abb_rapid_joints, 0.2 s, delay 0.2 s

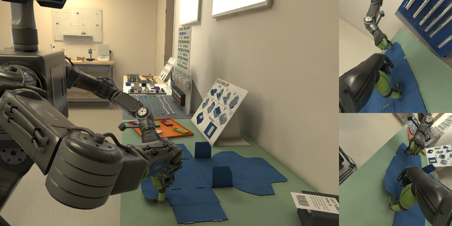R joints 72 55 -97 111 98 -39 -47, 390 -127 14, 9 6 -99, 1 100 6, 26, tips 16 19 106, 16 77 107, 6 43 74, -10 40 66, -21 39 60. L joints 54 56 -81 107 116 -33 -77, 396 90 10, 18 -34 -92, 7 94 -33, 29, tips 16 -17 106, 16 -77 108, 6 -43 74, -10 -40 66, -21 -39 60. Torso joints 452. Base. Camera 273 -841 473, 19 95 -26, 98 -18 4
T_ROB_R: MoveAbsJ [72.5,55.4,-96.7,111.0,98.1,-39.5,-47.2], vmax, fine, tool0;
T_ROB_R: g_MoveTo 26.4;
T_ROB_R: Set_thumb [15.9,18.9,105.7];
T_ROB_R: Set_index [16.0,77.2,107.5];
T_ROB_R: Set_middle [6.0,43.4,74.0];
T_ROB_R: Set_ring [-9.6,40.0,65.9];
T_ROB_R: Set_little [-20.7,39.1,59.6];
T_ROB_L: MoveAbsJ [54.0,55.9,-81.5,107.1,115.8,-32.6,-77.3], vmax, fine, tool0;
T_ROB_L: g_MoveTo 28.5;
T_ROB_L: Set_thumb [15.9,-16.9,106.5];
T_ROB_L: Set_index [16.2,-77.4,107.6];
T_ROB_L: Set_middle [6.2,-43.5,74.0];
T_ROB_L: Set_ring [-9.8,-40.0,66.1];
T_ROB_L: Set_little [-21.5,-39.1,59.6];
Set_torso [452.2];
Set_base [0.0,0.0,0.0];

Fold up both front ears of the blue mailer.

T_ROB_R: MoveAbsJ [73.0,54.3,-96.5,111.3,97.8,-39.6,-45.8], vmax, fine, tool0;
T_ROB_R: g_MoveTo 13.2;
T_ROB_R: Set_thumb [13.8,19.6,103.8];
T_ROB_R: Set_index [16.2,76.6,107.4];
T_ROB_R: Set_middle [6.0,43.4,73.9];
T_ROB_R: Set_ring [-9.7,40.1,65.6];
T_ROB_R: Set_little [-20.5,39.1,59.7];
T_ROB_L: MoveAbsJ [51.1,54.9,-80.1,105.1,119.1,-32.8,-81.9], vmax, fine, tool0;
T_ROB_L: g_MoveTo 29.0;
T_ROB_L: Set_thumb [17.9,-17.0,107.5];
T_ROB_L: Set_index [16.1,-76.6,107.9];
T_ROB_L: Set_ring [-9.8,-40.0,65.9];
T_ROB_L: Set_little [-21.3,-39.1,59.6];
